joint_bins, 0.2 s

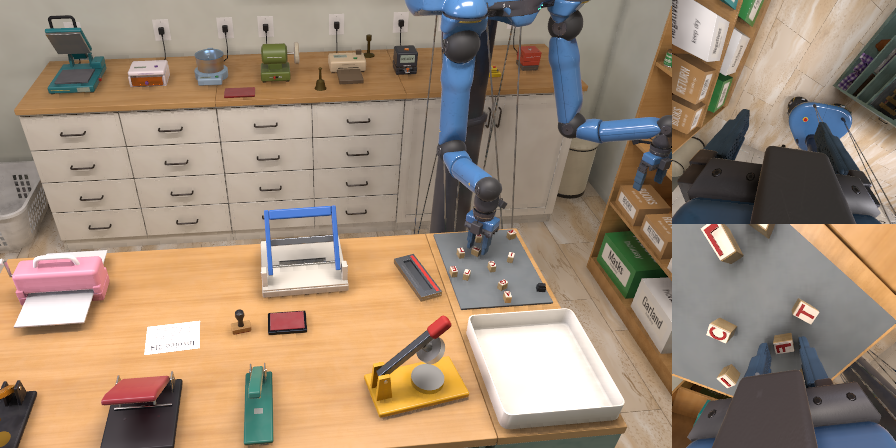R joints 16 -1 105 0 -104 51, 417 -310 37, 0 0 -100, -92 -40 0, 42. L joints 26 11 102 0 -114 -26, 451 395 101, 0 0 -100, 0 -100 0, 94. Torso joints 796. Base. Camera 1580 -1398 1266, -72 36 -60, 44 90 0

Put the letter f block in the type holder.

128 128 127 128 129 128 113 128 128 128 128 128 128 255 128 128 128 128
